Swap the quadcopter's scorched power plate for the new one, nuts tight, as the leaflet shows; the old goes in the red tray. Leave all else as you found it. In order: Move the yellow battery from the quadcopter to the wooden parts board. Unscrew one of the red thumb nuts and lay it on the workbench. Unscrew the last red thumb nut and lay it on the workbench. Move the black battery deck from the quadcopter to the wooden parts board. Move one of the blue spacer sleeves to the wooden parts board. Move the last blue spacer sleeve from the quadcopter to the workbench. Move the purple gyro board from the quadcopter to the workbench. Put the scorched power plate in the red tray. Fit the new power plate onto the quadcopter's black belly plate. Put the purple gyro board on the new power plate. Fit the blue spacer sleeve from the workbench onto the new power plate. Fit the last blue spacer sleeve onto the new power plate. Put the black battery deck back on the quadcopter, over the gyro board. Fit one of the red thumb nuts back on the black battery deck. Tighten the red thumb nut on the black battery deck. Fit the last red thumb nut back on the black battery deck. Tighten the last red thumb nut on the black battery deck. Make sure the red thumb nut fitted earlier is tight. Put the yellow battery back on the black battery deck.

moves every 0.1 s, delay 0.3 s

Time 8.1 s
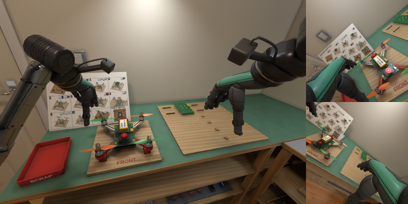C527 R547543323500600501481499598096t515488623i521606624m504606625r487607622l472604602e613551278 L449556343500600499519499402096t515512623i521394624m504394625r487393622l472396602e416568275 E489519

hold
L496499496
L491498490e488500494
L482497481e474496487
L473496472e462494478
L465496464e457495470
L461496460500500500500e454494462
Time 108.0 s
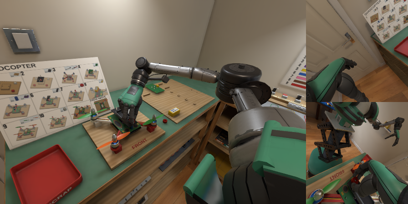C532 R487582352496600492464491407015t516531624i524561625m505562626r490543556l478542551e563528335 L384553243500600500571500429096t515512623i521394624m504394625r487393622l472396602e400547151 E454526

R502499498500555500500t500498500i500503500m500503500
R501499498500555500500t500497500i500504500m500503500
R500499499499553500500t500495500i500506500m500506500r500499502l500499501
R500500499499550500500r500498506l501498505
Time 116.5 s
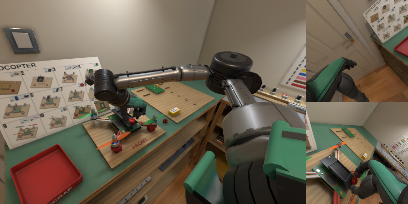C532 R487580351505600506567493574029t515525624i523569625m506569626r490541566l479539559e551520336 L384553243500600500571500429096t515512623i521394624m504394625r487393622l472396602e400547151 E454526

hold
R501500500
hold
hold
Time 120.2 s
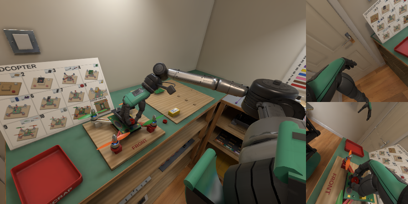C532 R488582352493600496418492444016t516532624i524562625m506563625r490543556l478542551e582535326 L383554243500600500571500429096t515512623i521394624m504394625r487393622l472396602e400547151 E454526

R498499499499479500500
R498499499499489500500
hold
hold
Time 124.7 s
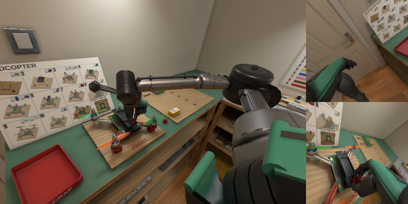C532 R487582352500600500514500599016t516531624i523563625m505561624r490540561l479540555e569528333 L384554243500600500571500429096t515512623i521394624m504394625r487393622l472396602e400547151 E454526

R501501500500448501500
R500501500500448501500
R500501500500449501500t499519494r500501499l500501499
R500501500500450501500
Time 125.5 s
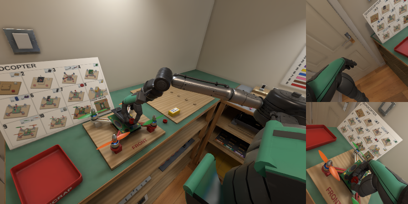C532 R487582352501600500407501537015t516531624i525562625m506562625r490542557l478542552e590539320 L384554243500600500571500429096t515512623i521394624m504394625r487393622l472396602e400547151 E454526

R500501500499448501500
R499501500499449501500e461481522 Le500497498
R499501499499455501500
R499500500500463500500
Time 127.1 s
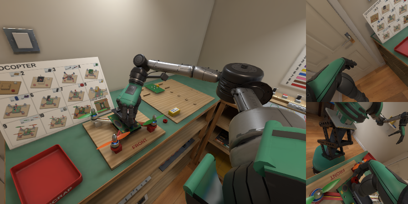C532 R487580352500600500464500407015t514531624i525562625m506562625r490543556l478542551e564528335 L384553243500600500571500429096t515512623i521394624m504394625r487393622l472396602e400546150 E454526

R501485503500503500500
R504486510500511500500
R508490518500521500500e515500494
R511496524500528500500e520502493 Le500502501
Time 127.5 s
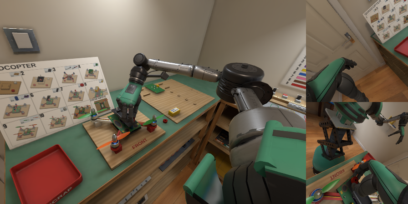C532 R487579352500600500463500407016t515531624i524562625m506562625r490543556l478542551e564528335 L384553243500600500571500429096t515512623i521394624m504394625r487393622l472396602e400546150 E454526

R513501527500532500500e521505492
R513505528500533499500
R512504529500533500500
R512503528501532500500
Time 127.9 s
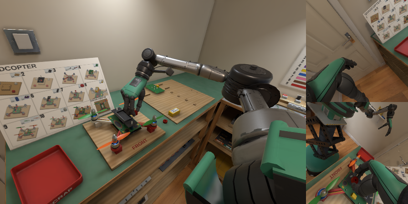C532 R490575359500600500440500420016t515531624i524562625m506562625r490543556l478542551e569528333 L383554243500600500571500429096t515512623i521394624m504394625r487393622l472396602e400546150 E454526

R513503528501533500500
R513503528501533500500
R513504528500533500500
R512506528500532499500
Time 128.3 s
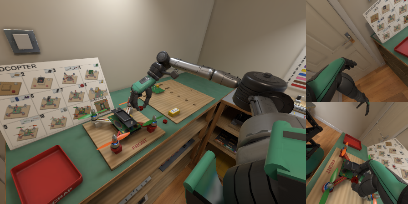C532 R495577371500600499410499457016t515531624i524562625m506562625r490543556l478542551e577532329 L383554243500600500571500429096t515512623i521394624m504394625r487393622l472396602e400547151 E454526

R512508528501532499500t501519494
R512514528501533499500
R512520528501533500500
R513525528501533500500
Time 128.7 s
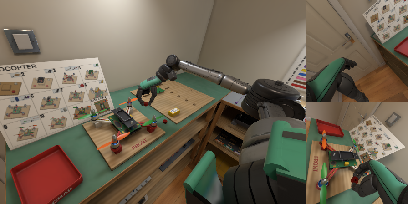C532 R501579383500600499400500504016t516531624i524562625m506562625r490543556l478542551e583535326 L383554243500600500571500429096t515512623i521394624m504394625r487393622l472396602e400547151 E454526

R512529527501532499500
R509535522501526499500
R506538515501518499500
R503533507501509499500
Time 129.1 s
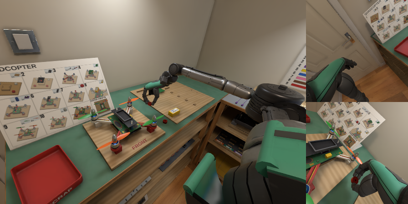C532 R506587395499600499414500550016t515531624i524562625m507562625r490543556l478542551e585537324 L383554243500600500571500429096t515512623i521394624m504394625r487393622l472396602e400547151 E454526

R501524502501503500500
R500515499
R500508499
hold
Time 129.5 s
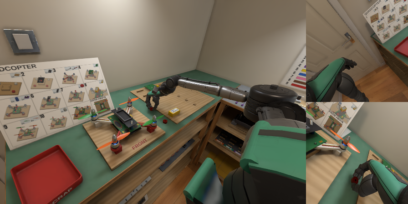C532 R509601402500600499431500573016t515531624i524562625m507562625r490543556l478542551e584538325 L383554243500600500571500429096t515512623i521394624m504394625r487393622l472396602e400547151 E454526

hold
hold
Rt500510497i499495498m500495498
Rt500501500i500501500m500500501
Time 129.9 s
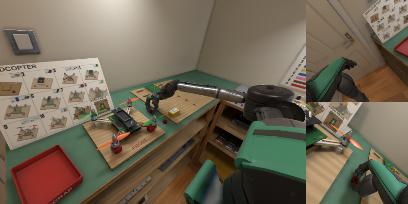C532 R509604402499600500432499573016t515531624i524562625m507562625r490543556l478542551e583538326 L383554243500600500571500429096t515512623i521394624m504394625r487393622l472396602e400547151 E454526

Rt500499500m500501500
Rt500499500i500502500m500502500
Rt500498500i500502500m500502500
Rt500498500i500502500m500503500
Rt500494500i500505500m500507500r500500503l500499503
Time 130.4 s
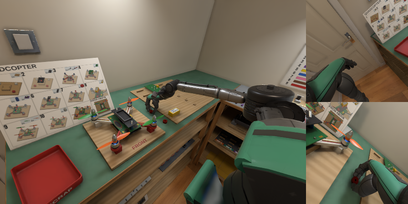C532 R509605402499600500432499573019t515529624i524564625m506563625r490543556l478542551e583538326 L383554243500600500571500429096t515512623i521394624m504394625r487393622l472396602e400547151 E454526

Rt500493500m500506500r500499504
Rt500496500r500497504l501498506
Rt500499500r500498505l501500504
Rr500500504l500500503
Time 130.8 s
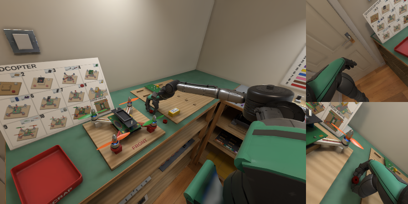C532 R509605402499600500431500573025t515527624i524567625m506567625r490542557l478541551e583538325 L383554243500600500571500429096t515512623i521394624m504394625r487393622l472396602e400547151 E454526

R500499500r500500504l500500502
R500494500
R500487500r500500502
R500475500l501500501
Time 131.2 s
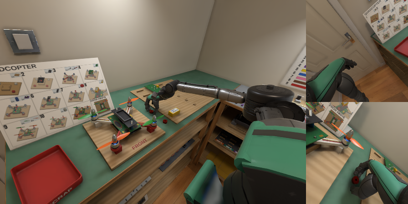C532 R509605402499600500431500573032t515523624i524570625m506570625r490540563l478540557e583538325 L383554243500600500571500429096t515512623i521394624m504394625r487393622l472396602e400547151 E454526

R500463500
R498453497500497500500
R493448492500490500500l500499501
R487456485499482500500
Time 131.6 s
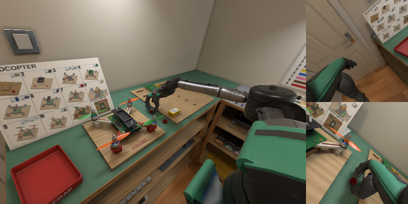C532 R509600402499600500431500573032t515523624i524570625m506570625r490540565l478540558e584538325 L383554243500600500571500429096t515512623i521394624m504394625r487393622l472396602e400547151 E454526

R481474477499474499500
R478489473500469500500
R477495472500467500500
R477496472499467500500e487492508 Le500500499
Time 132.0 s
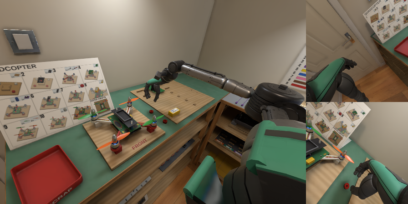C532 R506580399499600500422499563032t515523624i524570625m506570625r490540566l479539560e585536324 L383554243500600500571500429096t515512623i521394624m504394625r487393622l472396602e400547151 E454526

R476496471499467501500e485491510
R476497472499467501500e483491510
R477500471499467500500e480492511
R477501472499467500500e477492511
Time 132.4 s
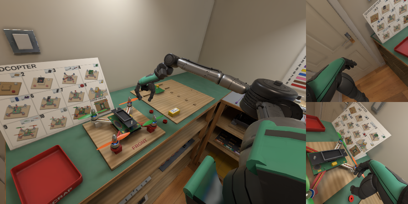C532 R497577387500600500402500521032t515523624i524570625m506570625r490540566l479539560e581534327 L383554243500600500571500429096t515512623i521394624m504394625r487393622l472396602e400547151 E454526

R477501472500468501500
R478501473500470501500
R480501475499472500500
R485501481499478500500
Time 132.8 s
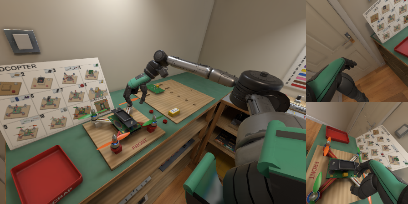C532 R487576375500600500404500473032t515523624i524570625m506570625r490540566l479539560e573531331 L383554243500600500571500429096t515512623i521394624m504394625r487393622l472396602e400547151 E454526

R490500488500486500500
R495500493500493500500
R498500496499496500500
R499500498
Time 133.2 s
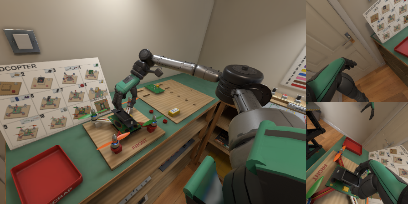C532 R479576365500600500422500438032t515523624i524570625m506570625r490540566l479539560e563529335 L383554243500600500571500429096t515512623i521394624m504394625r487393622l472396602e400547151 E454526

R499499499500499500500
hold
hold
hold
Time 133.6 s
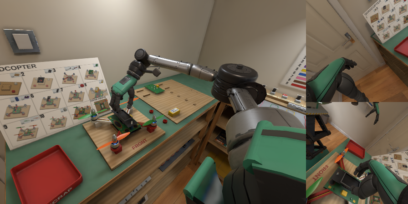C532 R477576363500600499427499432032t515523624i524570625m506570625r490540566l479539560e561529336 L383554243500600500571500429096t515512623i521394624m504394625r487393622l472396602e400547151 E454526

hold
R500504501t500494500i500506500m500506500
R500509501500499500500t500489500i500512500m500512500
R499514501t500487500i500513500m500513500e499500500
R499515500
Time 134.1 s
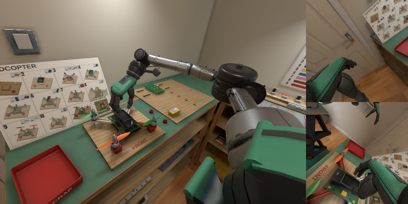C532 R477576363500600500427500431032t515523624i524570625m506571625r490540566l479539560e561529336 L383554243500600500571500429096t515512623i521394624m504394625r487393622l472396602e400547151 E454526

R500512500
R501508500
R501504500
R500502500
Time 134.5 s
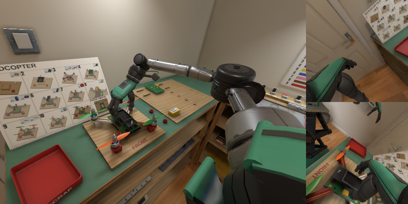C532 R477582363500600499428500431059t515510624i524584625m507584625r490540566l479539560e560529336 L384554243500600500571500429096t515512623i521394624m504394625r487393622l472396602e400547151 E454526

hold
hold
hold
Rt500507500i500494500m500494500
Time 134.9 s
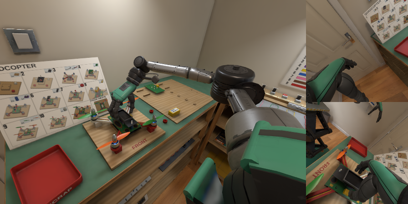C532 R477584363500600500428500431060t515509624i524584625m507585625r490540566l479539560e560530336 L384554243500600500571500429096t515512623i521394624m504394625r487393622l472396602e400547151 E454526

Rt500512500i500488500m500489500
Rt500513500i500488500m500488500
Rt500511500i500490500m500489500
Rt500503500i500499500m500499500
Rt501510498i499496499m500497498r500500498l500501498
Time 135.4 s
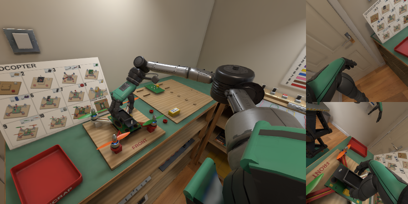C532 R477584363500600500428500431044t515517624i524576625m507577625r490540566l479539560e560530336 L384554243500600500571500429096t515512623i521394624m504394625r487393622l472396602e400547151 E454526

Rt501518495i499493498m499494497r500500497l501500497
Ri499491498m499492497l501500497
R500498500t501519496i499488498m499489498r500500497l501501497
R500494500r500500497l501500497
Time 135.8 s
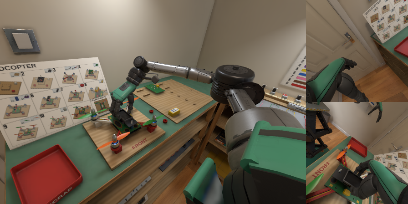C532 R477584363500600500428500431037t515521624i524573625m507573625r490540565l479539559e560530336 L384554243500600500571500429096t515512623i521394624m504394625r487393622l472396602e400547151 E454526

R500489500t502519496l500500498
R500485500t502520495m500491497r499500497l500500498
R500486500
Ri499490498r500501497l500501498
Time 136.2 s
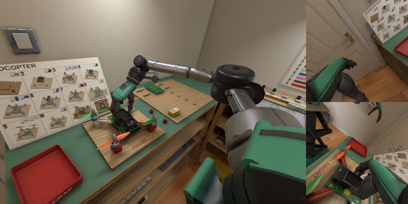C532 R477582363500600499428500431036t515521624i524572625m506572625r491540561l479540555e560530336 L384554243500600500571500429096t515512623i521394624m504394625r487393622l472396602e400547151 E454526

hold
hold
Rr499501499l500501499
R501499501
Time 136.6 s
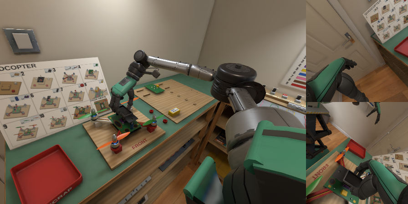C532 R477578363500600500428500431036t515521624i524572625m506572625r490541558l479540552e560529336 L384554243500600500571500429096t515512623i521394624m504394625r487393622l472396602e400547151 E454526

R505497506500504500500
R511494513500510500500r500501499l500501499
R519492525501517500500
R526491534501523500500
R532495541500528500500e522500493
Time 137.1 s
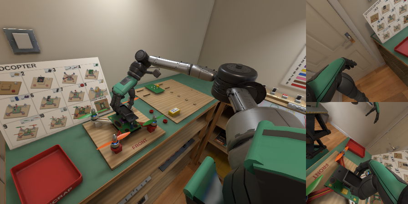C532 R478577365500600499425500434036t515521624i524572625m506572625r490542557l478541551e561529336 L384554243500600500571500429096t515512623i521394624m504394625r487393622l472396602e400547151 E454526

R534499545500531500500
R536503548500533499500
R536507548500533499500
R536510548500533499500
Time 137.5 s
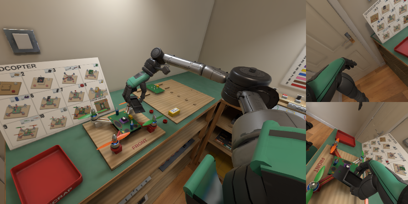C532 R489575380500600500407500464036t515521624i524572625m506572625r490542556l478542551e568530333 L383554243500600500571500429096t515512623i521394624m504394625r487393622l472396602e400547151 E454526

R535513547501532499500
R535517547501532500500
R534522546501532500500
R534525546501532499500e494501504
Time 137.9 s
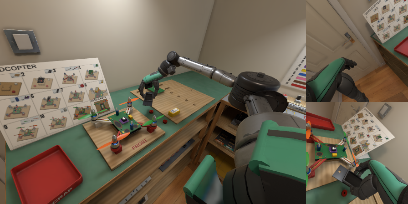C532 R505579400500600499401500512036t515521624i524572625m506572625r490542556l478542551e574532331 L383554243500600500571500429096t515512623i521394624m504394625r487393622l472396602e400547151 E454526

R533526544501530499500e488501507
R528528537501525500500e486504507
R520532528501519499500
R510528515501511499500
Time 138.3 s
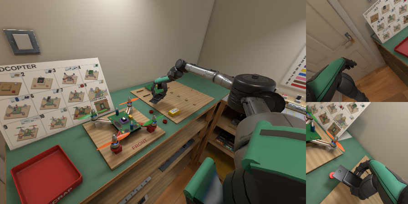C532 R520588419500600499417501555036t515521624i524572625m506572625r490542556l478542551e573534331 L383554243500600500571500429096t515512623i521394624m504394625r487393622l472396602e400547151 E454526

R503521505
R500513500
R499507499
R499504500
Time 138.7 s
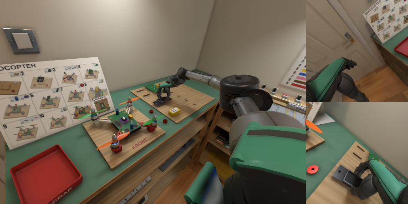C532 R527599429500600499432501573036t515521624i524572625m506572625r490542556l478542551e567536334 L384553243500600500571500429096t515512623i521394624m504394625r487393622l472396602e400547151 E454526

hold
R500501500
hold
Rt500515497i499492498m500494498
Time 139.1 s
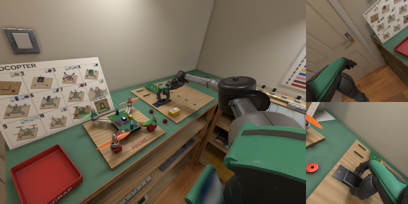C532 R527602429500600499432500573036t515521624i524572625m506572625r490542556l478542551e566537335 L384554243500600500571500429096t515512623i521394624m504394625r487393622l472396602e400547151 E454526

Rt500505499i500497499m500498499
Rt500499500i500501500m500501500
Rt500499500i500501500m500501500
Rt500499500i500502500m500502500
Rt500498500i500503500m500502500
Rt500495500i500506500m500505500r500499501l500499501
Rt500490500i500510500m500510500r500497503l501497503
Rt500492500i500508500r500498506l501497504
Rl501499505
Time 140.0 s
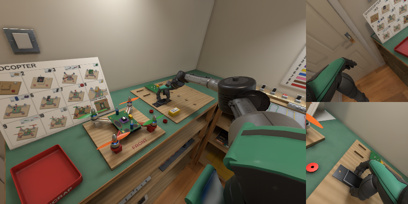C532 R527602429500600499431500573042t515518624i524575625m506575625r490542556l478542551e566537334 L384554243500600500571500429096t515512623i521394624m504394625r487393622l472396602e400547151 E454526

Rl500500504
Rr500500502l500500502
R500499500r500500502l500500502
Rr500500502
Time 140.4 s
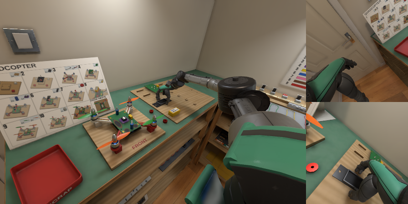C532 R527602429500600499431500573060t515509624i524584625m506584625r490540562l479539556e566537334 L384554243500600500571500429096t515512623i521394624m504394625r487393622l472396602e400547151 E454526

R500497500r500500502l500500502
R500491500r500500502
R499483498l501500501
R495475489
R490471479
